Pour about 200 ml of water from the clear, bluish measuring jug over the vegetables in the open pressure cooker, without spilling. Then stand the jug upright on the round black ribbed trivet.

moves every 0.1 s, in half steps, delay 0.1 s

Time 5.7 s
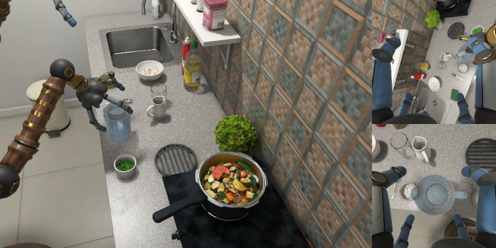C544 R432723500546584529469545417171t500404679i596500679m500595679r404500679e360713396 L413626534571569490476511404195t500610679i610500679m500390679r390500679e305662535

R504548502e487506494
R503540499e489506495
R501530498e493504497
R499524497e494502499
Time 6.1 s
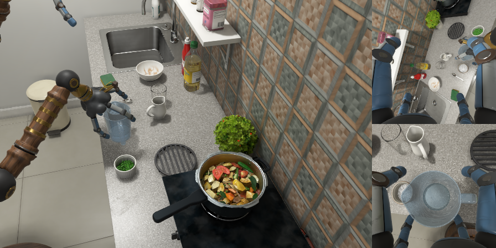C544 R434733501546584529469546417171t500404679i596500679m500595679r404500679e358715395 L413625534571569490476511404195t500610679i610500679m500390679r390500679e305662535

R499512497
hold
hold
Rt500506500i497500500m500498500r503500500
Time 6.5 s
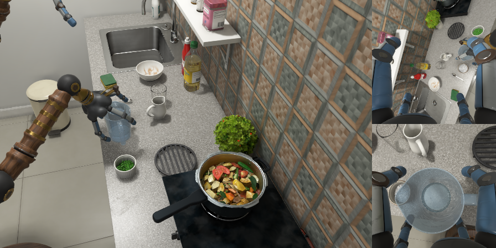C544 R434736501546584529469546417171t500404679i596500679m500595679r404500679e357716394 L413626534571569490476511404195t500610679i610500679m500390679r390500679e305662535

Rt500512500i492500500m500493500r508500500
Rt500513500i488500500m500489500r512500500
Ri488500500m500489500r512500500
Ri488500500m500489500r512500500
Rt500502500i488500500m500489500r512500500
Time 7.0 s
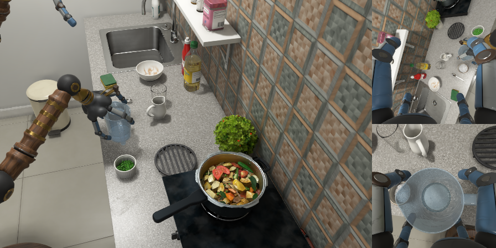C544 R434736501546584529469546417148t500417679i585500679m500585679r415500679e357716394 L413626534571569490476511404195t500610679i610500679m500390679r390500679e305662535

Rt500491500i488500500m500489500r512500500
Ri488500500m500489500r512500500
Rt500493500i488500500m500488500r512500500
Ri499500500m500488500r510500500
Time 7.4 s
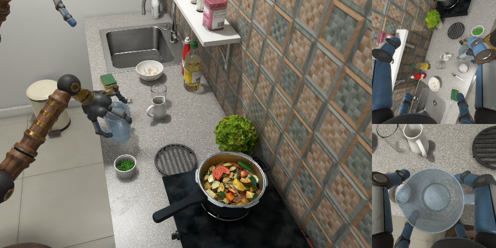C544 R434736501546584529469546417141t500410679i570500679m500570679r432500679e357716394 L413626534571569490476511404195t500610679i610500679m500390679r390500679e305662535

Ri501500500m500495500r501500500
Rt500514500i491500499m500492499r508500499
Rt500524500i477500497m500480496r521501496
Rt500531498i464500492m500467491r534501491
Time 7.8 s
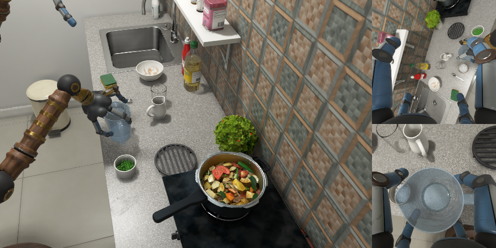C544 R434736501546584529469546417134t500412679i570500679m500566679r434499679e357716394 L413625534571569490476511404195t500610679i610500679m500390679r390500679e305662535

Rt500529497i460500489m500462489r538500489
R499490497m499461489
R499482497t500526498i461498490
R499468497m500460488r538500489
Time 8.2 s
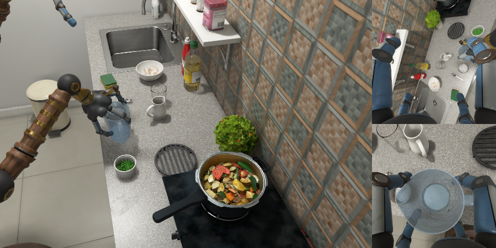C544 R434736501546584528469545417126t500421678i567502679m500566679r436500679e357716395 L413626534571569490476511404195t500610679i610500679m500390679r390500679e305662535

R497458497
R497446497
R497440497
R499442497e493468525
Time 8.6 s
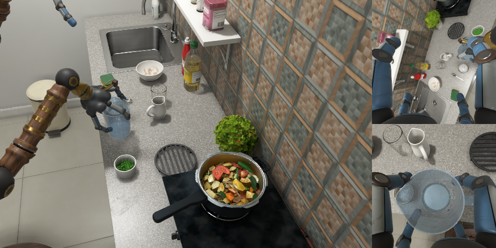C544 R434726501546584529469546417126t500421678i567502679m500566679r436501679e357712398 L413625534571569490476511404195t500610679i610500679m500390679r390500679e305662535

R499454497e484468526
R496470498e488478517
Re497490507
Rr538501489
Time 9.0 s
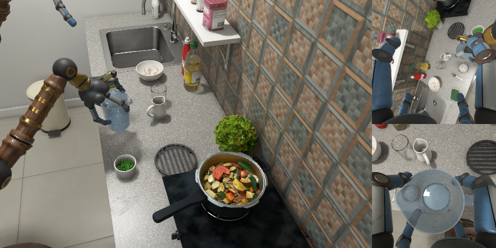C544 R434719501546584529469546417126t500421678i567502679m500566679r436501679e354708401 L413626534571569490476511404195t500610679i610500679m500390679r390500679e305662535

hold
R501494494
R514484480
R528474467
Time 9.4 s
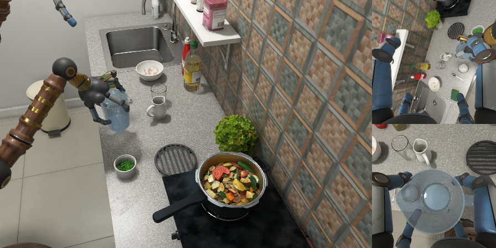C544 R434719501546584529469546417126t500421678i567502679m500566679r436501679e354708401 L413626534571569490476511404195t500610679i610500679m500390679r390500679e305662535

R541464453500500500500r538502489
R549458445
R554452439e509480513
R558448434497500501500e510474518
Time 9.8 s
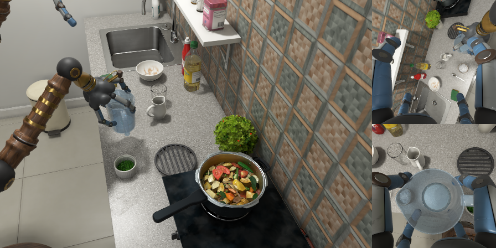C544 R445711490546584529469546417126t500421678i567502679m500566679r436501679e358708401 L413626534571569490476511404195t500610679i610500679m500390679r390500679e305662535

R557446433e526478514
R561446433498500499500e537480510
R560444435r538503489
R561446433
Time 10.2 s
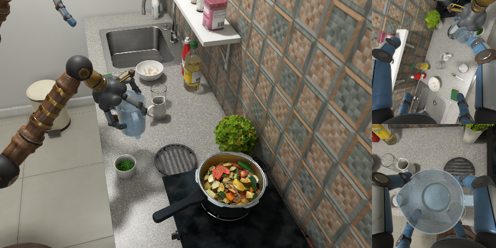C544 R456701478545584529469545416126t500421678i567502679m500566679r436501679e362705402 L413626534571569490476511404195t500610679i610500679m500390679r390500679e305662535

R561448433500500500500
R559448433
R559448433498500499500
R561448433e540460514
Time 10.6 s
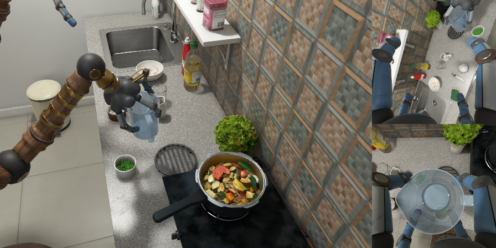C544 R472689461545585528470544416126t500421678i567502679m500566679r436501679e375699404 L413626534571569490476511404195t500610679i610500679m500390679r390500679e305662534

R562450432495500498500e534452518
R561450433489500495500e531448519
R561452433485500493500e522438523
R561454433484500493500m499461488r538504488e522442519
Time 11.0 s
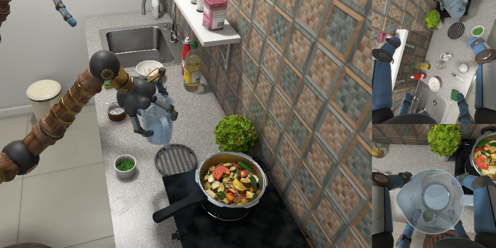C544 R485680448546585525471541414126t500421678i567502679m501566679r436501679e380691407 L413626534571569490476511404195t500610679i610500679m500390679r390500679e305662534

R562456432482500492500e529446513
R563460430480500491500e534454507
R563462430478500490500e544468496
R565466431478500490500t500524498m499459488r538504489
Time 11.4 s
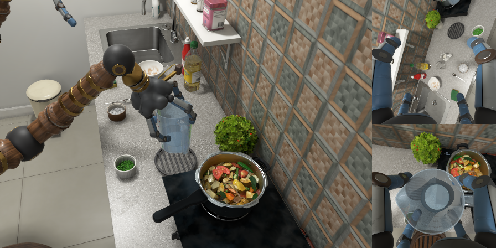C544 R500671433550585514474530408126t500421678i567502679m500567679r436502679e387679410 L413626534571569490476511404195t500610679i610500679m500390679r390500679e305662534

R567470430478500490500
R565476429476500489500
R565480429477500487500
R566486427477500487500
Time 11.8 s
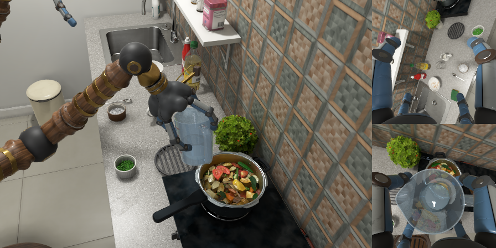C544 R515665417556583499475515404126t500421678i567502679m500567679r436502679e399676406 L413626534571569490476511404195t500610679i610500679m500390679r390500679e305662534

R566494427476500489500
R566502427476500489500
R565508431478500490500
R561512433481498489500i461498489m498460488r538505488e533518471
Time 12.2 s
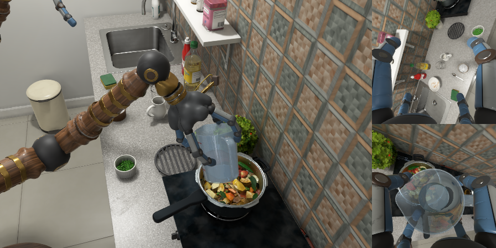C544 R531664401562577484476499403126t500421678i567502679m500567679r436502679e410678399 L413625534571569490476511404195t500610679i610500679m500390679r390500679e305662534

R553518441484498491500
R544522447486500492500
R538522456488500492500
R533522462491500496500
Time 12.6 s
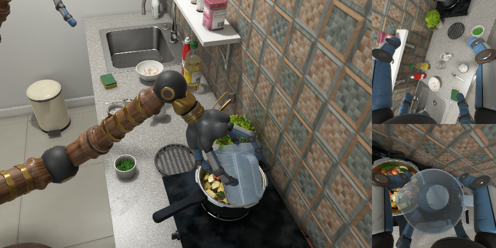C544 R544669388566571475476488404126t500421678i567503679m500567679r436502679e417683392 L413626534571569490476511404195t500610679i610500679m500390679r390500679e305662534

R526522468493500497500
R521516474495500496500
R509508484497500497500i462498490r538506489
hold
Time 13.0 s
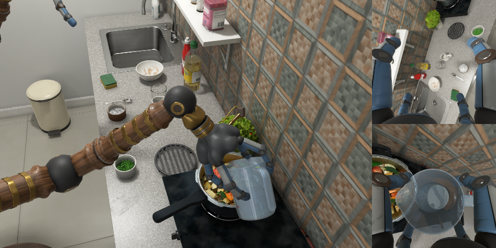C544 R552674381568568471476484404126t500421678i567503679m500567679r436502679e420687387 L413626534571569490476511404195t500610679i610500679m500390679r390500679e305662534

hold
hold
R496500500491500496500
R495504502484500493500
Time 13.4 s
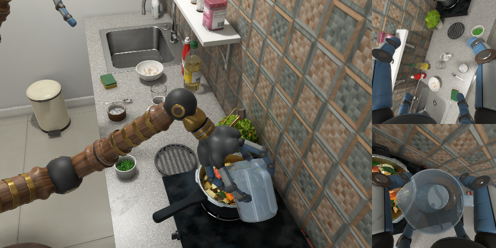C544 R552674380568567471476484404126t500421678i567503679m500567679r436502679e420687387 L413626534571569490476511404195t500610679i610500679m500390679r390500679e305662534

R496506505481500494500r539507488
R496506505480500491500
R494506504480500491500
R493508506482500492500
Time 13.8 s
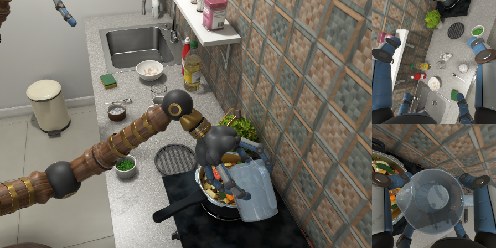C544 R551676381571559463475472407126t500421678i567503679m500567679r436502679e417692386 L413626534571569490476511404195t500610679i610500679m500390679r390500679e305662534

R495508506482500492500
R493510506482500492500
R494506504485500493500
R495504502489500495500
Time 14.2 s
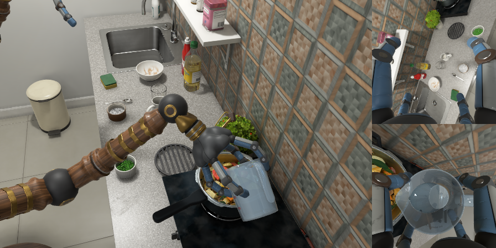C544 R550678383574549455473461412126t500421678i567503679m500567679r436502679e415698384 L413626534571569490476511404195t500610679i610500679m500390679r390500679e305662534

R496502498493500497500r538507489
R498500499493498497500
R497498501493498497500
R495496502493500497500
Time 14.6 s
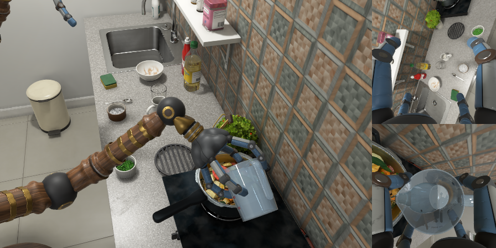C544 R550679384576544452472455415126t500421678i567503679m500567679r436502679e414702383 L413625534571569490476511404195t500610679i610500679m500390679r390500679e305662534

R496494500493500497500
R496494500493500497500
R496494500495500498500
R497494501495500498500
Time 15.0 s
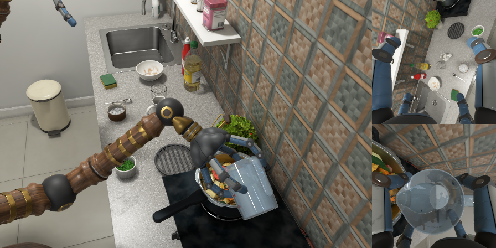C544 R550679385577540450471452417126t500421678i567503679m500567679r436502679e413703382 L413626534571569490476511404195t500610679i610500679m500390679r390500679e305662534

R497492501493500497500t500523499r538508488
hold
R496494498495500498500
R496494498495500498500
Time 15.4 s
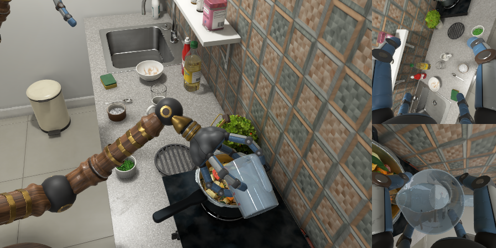C544 R550678385577537449470450419126t500421678i567503679m500567679r436502679e413703382 L413626534571569490476511404195t500610679i610500679m500390679r390500679e305662534

R496496500495500498500
R496496498495500498500
R498496499
R498494499496500498500
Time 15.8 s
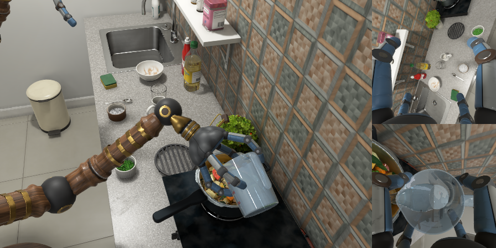C544 R549677386578534447470447421126t500421678i567503679m500567679r436502679e413704381 L413626534571569490476511404195t500610679i610500679m500390679r390500679e305662534

R496494498495500498500
R496496498
R496496498497500497500
R496496498
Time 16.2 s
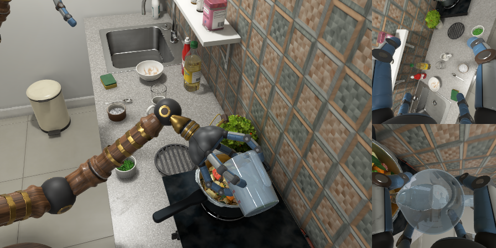C544 R549677386578532446469445422126t500421678i567503679m500567679r436502679e413704381 L413626534571569490476511404195t500610679i610500679m500390679r390500679e305662534

R496498498498500499500
R498496499498500499500
hold
R497496497498500499500
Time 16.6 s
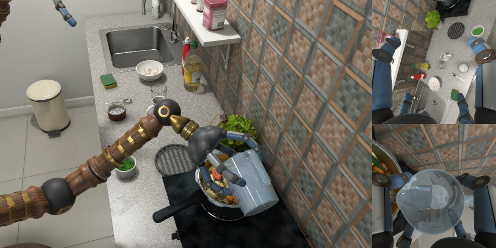C544 R549677386579530446469444423126t500421678i567503679m500567679r436502679e413705381 L413626534571569490476511404195t500610679i610500679m500390679r390500679e305662534

Rt500522499i463499490m498460489r539508488
hold
hold
hold
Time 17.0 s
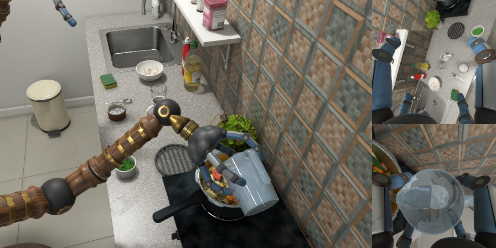C544 R549676386579530446469444423126t500422678i567503679m500567679r436502679e412705381 L413626534571569490476511404195t500610679i610500679m500390679r390500679e305662534

hold
hold
hold
hold
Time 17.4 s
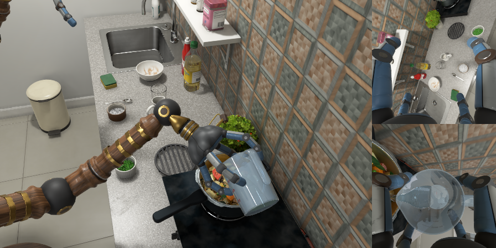C544 R549677386579530446469444423126t500422678i567503679m500567679r436502679e412705381 L413626534571569490476511404195t500610679i610500679m500390679r390500679e305662534

hold
hold
hold
hold
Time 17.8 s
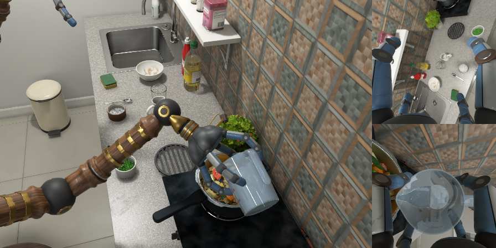C544 R549676386579530446469444423126t500422678i567503679m500567679r436502679e412705381 L413626534571569490476511404195t500610679i610500679m500390679r390500679e305662534

hold
hold
hold
hold
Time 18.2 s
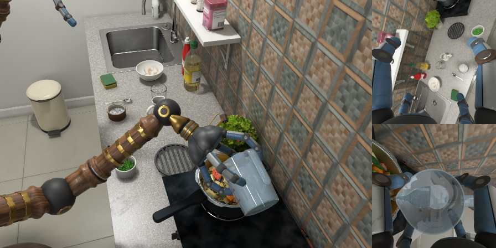C544 R549676386579530446469444423126t500422678i567503679m500567679r436502679e412705381 L413626534571569490476511404195t500610679i610500679m500390679r390500679e305662534

hold
hold
Rm498460488r539509488
hold
